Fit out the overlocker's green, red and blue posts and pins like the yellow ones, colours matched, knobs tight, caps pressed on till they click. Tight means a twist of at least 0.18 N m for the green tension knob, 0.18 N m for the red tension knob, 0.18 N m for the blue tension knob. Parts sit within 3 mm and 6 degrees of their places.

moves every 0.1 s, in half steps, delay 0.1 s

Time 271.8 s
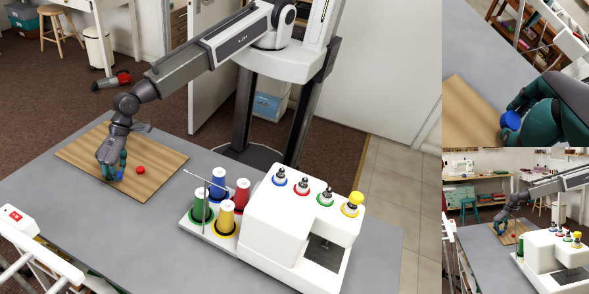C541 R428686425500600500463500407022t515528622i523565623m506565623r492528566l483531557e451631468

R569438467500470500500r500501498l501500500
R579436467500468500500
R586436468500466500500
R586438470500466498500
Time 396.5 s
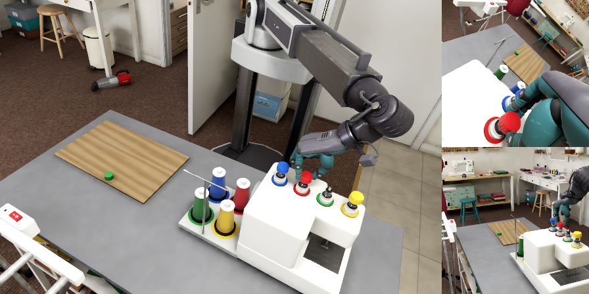C541 R558633380499600500408499540018t506528621i524561623m508562623r492529565l483531556e581584397

R498500498498498498500l500500501
R498500498500494498500t501499500i499500500l501500500
R498500498500482498500t501499500i499501500m500500499r500500499l501500500
R498500498500468500500t501497500i499503500m500503500
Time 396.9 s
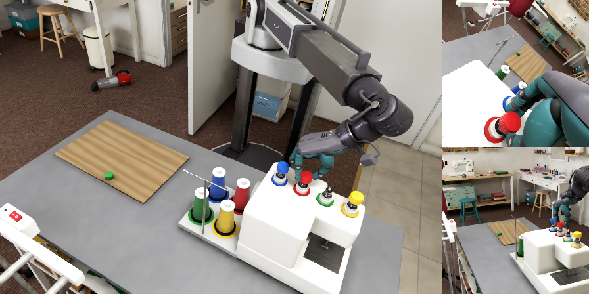C541 R558633380500600500406500534022t506526621i524563623m508564623r492529566l483531556e581583398

R498498498500452500500t504494500i500508500m500508499r500500503l500499504
R498498498500442500500t506494501i500510500m499510500r500500505l499500505
R496498501498444500500t506498501i500507500m499506500r500502509l499500509
R498500500498456500500t505500501i500502500m499502500l499500506
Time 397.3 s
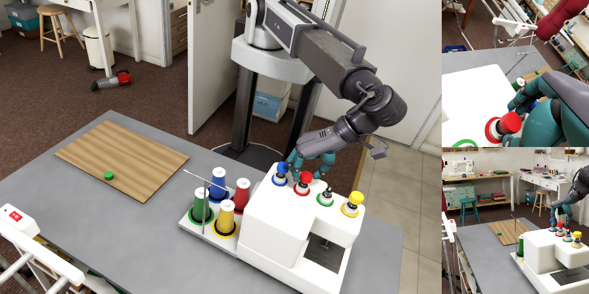C541 R558633379500600500400500497037t511521622i524573623m507573623r492529571l483531562e581583408

R498500500498476500500t503502500r499502506l500501507
Rt502501500l500501506
R498500500500498500500r500501502
hold
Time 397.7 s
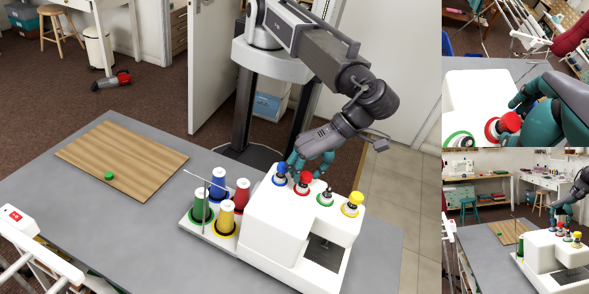C541 R558633379500600500401500486035t514522622i524572623m507573623r491531578l482532569e580584412

Rl500501502
Rt501502500i500499500m500498500
Rt501505500i500496500m500495500
Ri500496500m500495500
Rt500504500i500496500m500495500
Rt500499500i500496500m500495500
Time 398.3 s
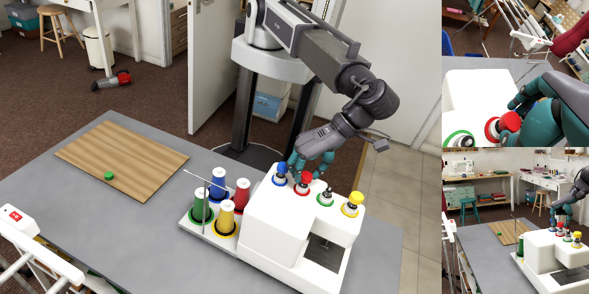C541 R558633379500600500401500486028t515525622i524568623m507568623r492532578l482532570e580584412

Ri500496500m500495500
Ri500495500m500495500
Ri500495500m500499500
Rt500502500i500499500m500498499
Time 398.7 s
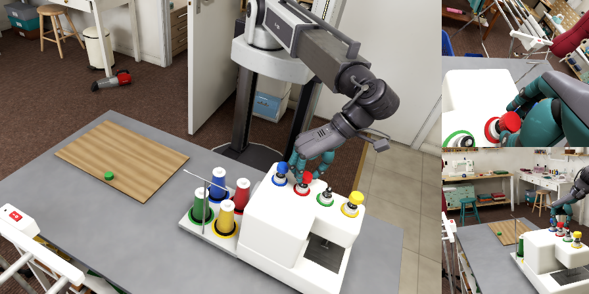C541 R558633379500600500401500486026t515524622i524565623m507564623r492532578l482532570e580584412

Rt501513497i499495499m499493497r500499498l501500499
Rt502522493i498490497m499488495r500499496l501499496
Rt502522493i498489497l502499496
R498498498500504500500i498488497m499488495r500499496l502499496
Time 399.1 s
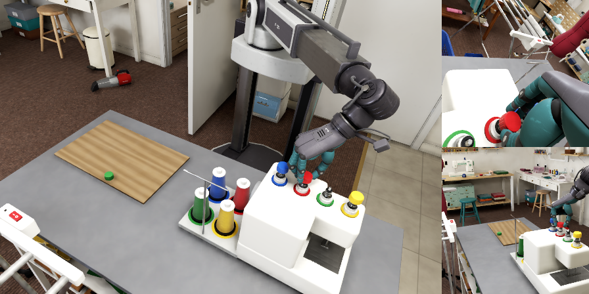C541 R558633379500600500401500486021t515527622i524563623m506563623r492531575l483531567e580584412

R496498501500516500500t502521493i498489497r500499496l502500496
R496500501500534498500r500499496l501499496
R496500501500552498500r500499496l501499496
R498500500500560500500t505521493m501490496r500499496l500499496
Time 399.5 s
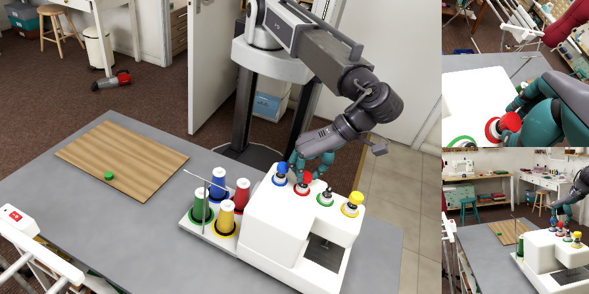C541 R558633379500600499400500509020t511527622i524562623m505562622r492530571l484530562e581583406

R498500502502556500500t507524491i498488497m500488495r500499496
R498498500502544500500t510527489i498487496m500487494r500499496
R496498501502526500500t511529488i497485496m499485493r500499496l500501498
Rt513529488m499484493r500500496
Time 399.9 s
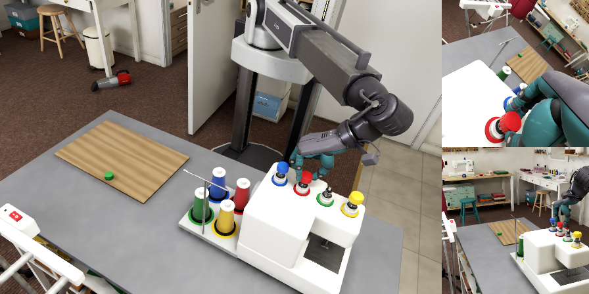C541 R558633380500600500408500538019t508528621i525561622m506562623r492528568l483530559e581584398

Rt514529488
R498498500500502498500t515529488r500500497
hold
Rt516530487r499500498l501500500
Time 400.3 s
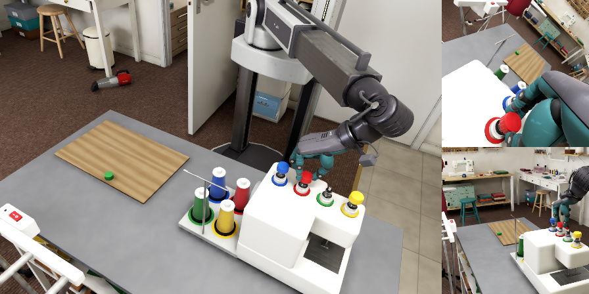C541 R558633380500600500408500540018t508528621i524560622m506562623r492528565l483531557e581583397

hold
Rt518530487
hold
hold
Rt518531486i497486495
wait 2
Rt519530486i497484495
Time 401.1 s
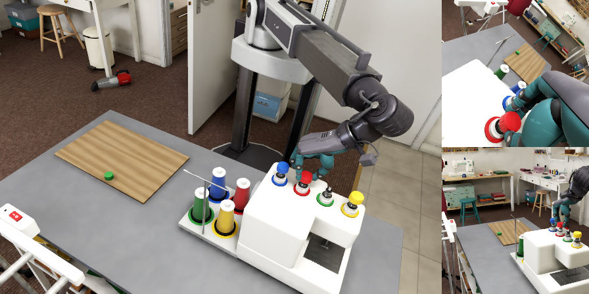C541 R558633380500600500408500539019t510528621i525561623m506562623r492528564l483531557e581583397

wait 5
R498500498500502500500t512517494i497490497m500491496l500500501
R498500498500500500500t501502500i500499500m500499500r500500499l500500501
Rt500499500i500501500m500501500r501500500l501500500
R498498498500496500500i500501500r501500500l501500500
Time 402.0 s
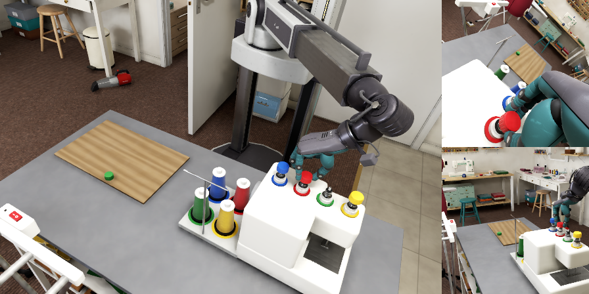C541 R558633380500600500408500539022t508526622i525563623m506563623r492528564l483531557e581583397

R498500498500476500500t502500500i500501500m500501500r499500500
R498500498500450500500t502499500i500501500r499500500
R498500498500426500500t502496499i501508500m500504499
R498498498498408500500t503494499i500510499m500509499r500500503l500499504
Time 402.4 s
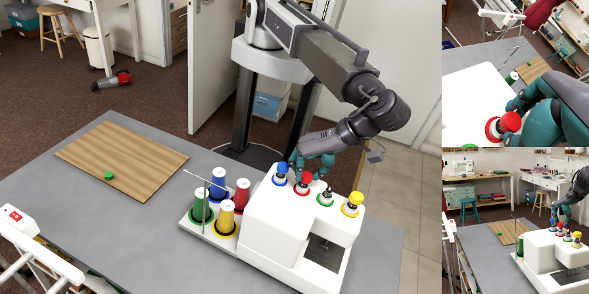C541 R558633379500600500400500507026t510524621i526565623m506565623r492528565l483530557e581584406

R498498498498400500500t504496500i499508499r499502507l500500508
R498498500498402500500t503499501i498503500m500505500l500500506
R498500500498414500500t502501501m500501500r500501505l500502509
R498500498498434500500r500501503
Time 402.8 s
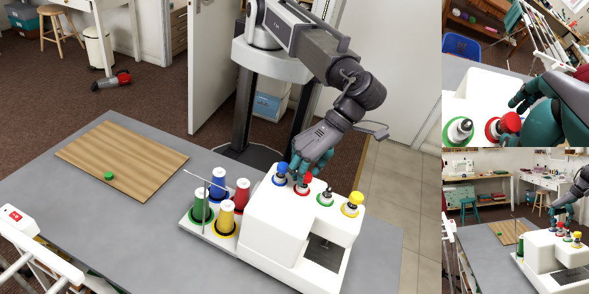C541 R558633379500600500418500442037t514521622i524573623m506573623r491530572l482530564e575584423

R498498498498462500500r500501503
Rt501501500r500501503
R498500500r500501503l500501502
R498502500500500498500l500501502
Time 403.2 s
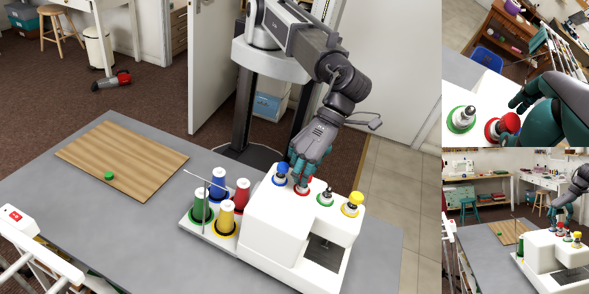C541 R558633379500600500429499429036t515522622i524573623m506573623r492531577l482532569e572584426

Rl500501502
hold
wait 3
R496500499
hold
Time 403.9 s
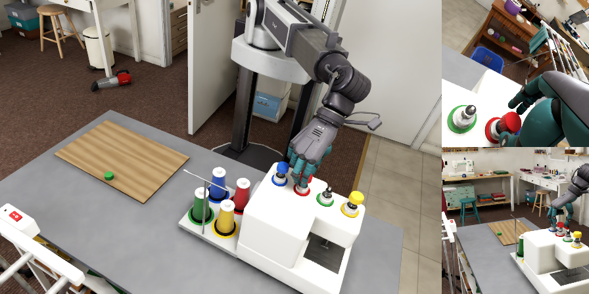C541 R558633379500600500429500429036t515522622i524573623m506573623r492532578l482532570e571584426

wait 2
Rt500503500i500496500m500497500
Rt500505500i500494500m500496500
Ri500494500m500496500
Rt500499500i500494500m500496500
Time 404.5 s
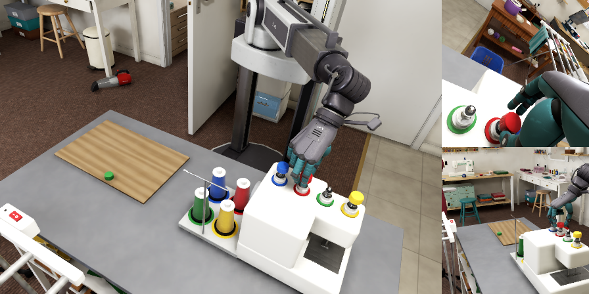C541 R558633379500600500429500429031t515524622i524569623m506571623r492532578l482532570e571584426

Ri500494500m500496501
Ri500494499m500496500
Ri500494499m500495500
Ri499500500m500495500
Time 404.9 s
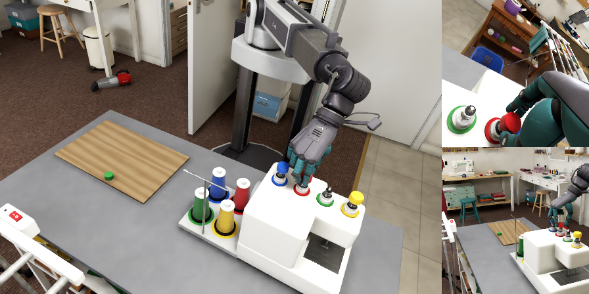C541 R558633379500600500429500429026t515523622i524563623m506565623r492532578l482532570e571584426

Ri499501500m500495500
Rt501508499i499497500m500497499
Rt502520495i499490498m500492496r500499496l501499497
Rt502519494i499489497m500491495l502499496
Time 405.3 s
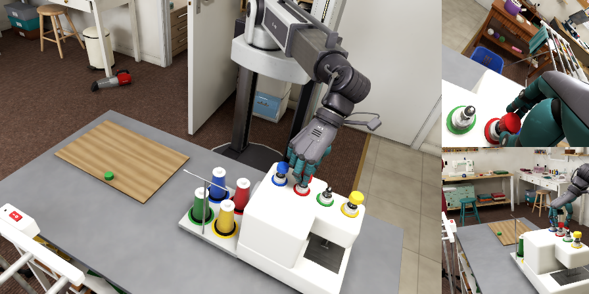C541 R558633379500600500429500429024t515524622i524563623m506563623r492532578l482532570e571584426

R498500500500510500500t502521493i498489497m499489495r500499496
R496500501500528500500t503524491i498487496m499488494r500499496l502499496
R496500501500546500500t503526490i497486496m499487494r500499496l501499496
R496500501500562500500r500499496l501499496
